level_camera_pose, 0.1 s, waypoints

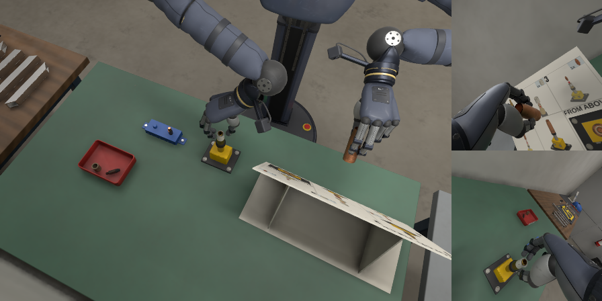R -12 683 403, 0 100 0, -100 0 -3, 24, tips 15 27 124, 24 67 125, 6 66 125, -10 41 65, -21 39 59. L 289 587 312, -10 88 -46, 17 47 86, 20, tips 15 -27 124, 24 -63 125, 6 -62 125, -10 -43 56, -22 -42 51. Camera 830, 0 89 45, 100 0 0
R497671351500600500400500497024t500500500i500500500m500500500r500500500l500500500 L572647328490588454517547586020t500500500i500500500m500500500r500500500l500500500

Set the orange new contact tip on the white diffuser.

R487663355500600500405500470025r500500499l500500501 L572646328490588454518547586005t502482495i498510497m500508497r499500500l501501501
